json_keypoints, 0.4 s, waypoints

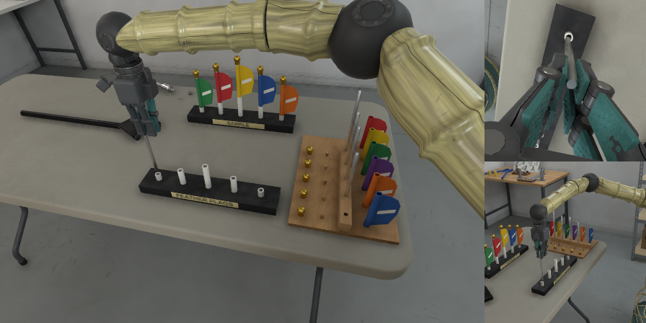R 919 79 961, -1 0 -100, 75 -66 -1, 9. Camera 235 129 1394, 68 -31 -66, -45 -89 -5
{"arm": {"points": [920.2, 78.6, 1080.7, 908.3, 88.0, 960.8, 929.9, 69.2, 960.7]}}

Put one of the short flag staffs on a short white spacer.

{"arm": {"points": [920.2, 78.4, 1073.7, 912.3, 85.3, 953.8, 927.5, 72.1, 953.7]}}
